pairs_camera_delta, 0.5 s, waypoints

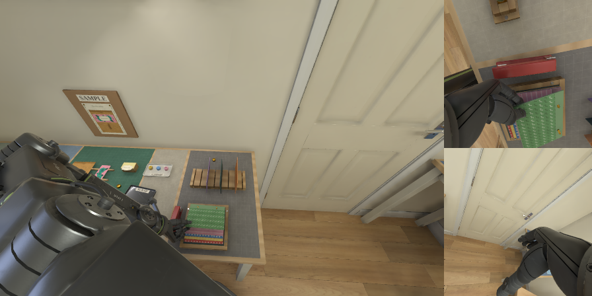R 527 137 140, 0 69 72, 54 -60 58, 81, tips 13 -10 103, 18 89 104, 3 90 105, -11 90 102, -24 88 86. L -129 293 659, 84 -2 55, 28 -85 -45, 0, tips 13 -35 104, 21 -45 106, 5 -44 105, -9 -36 47, -18 -35 43. Base. Head 33 46. Camera 739, 0 -69 -72

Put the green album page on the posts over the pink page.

R: position x=+0 y=+0 z=+0 rotation rx=+0.1 ry=+0.0 rz=+0.0 | L: position x=-6 y=-2 z=-6 grip=+10 thumb thumb_x=+0 thumb_y=+8 thumb_z=+0 index index_x=-1 index_y=-8 index_z=+0 middle middle_x=+0 middle_y=-8 middle_z=+0 ring ring_x=+0 ring_y=+0 ring_z=+2 little little_x=+1 little_y=+1 little_z=+1 | base forward=+0 left=+0 turn_left=+0.0
